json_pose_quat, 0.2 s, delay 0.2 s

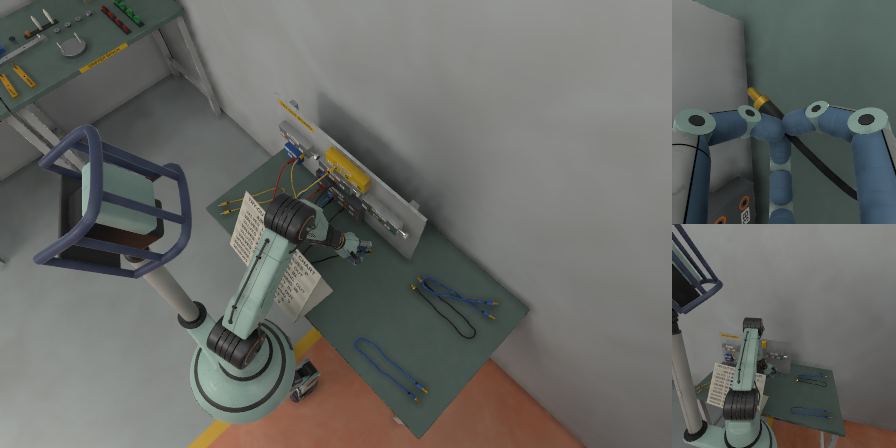R 505 12 853, 48 -38 -79, -63 48 -61, 2, tips 0 -8 129, 9 2 133, -9 2 133. Base. Camera 66 -338 2278, 28 32 -90, 72 -69 -2
{"arm": {"position": [0.505, 0.012, 0.853], "rotation": [0.139, -0.417, 0.850, -0.289], "gripper": 0.002, "thumb": [0.000, -0.008, 0.129], "index": [0.009, 0.002, 0.133], "middle": [-0.009, 0.002, 0.133]}, "base": [0.000, 0.000, 0.000]}

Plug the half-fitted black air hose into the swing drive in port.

{"arm": {"position": [0.477, 0.036, 0.940], "rotation": [0.158, -0.446, 0.827, -0.303], "gripper": 0.000, "thumb": [0.000, -0.006, 0.128], "index": [-0.003, -0.002, 0.124], "middle": [0.004, -0.002, 0.124]}}
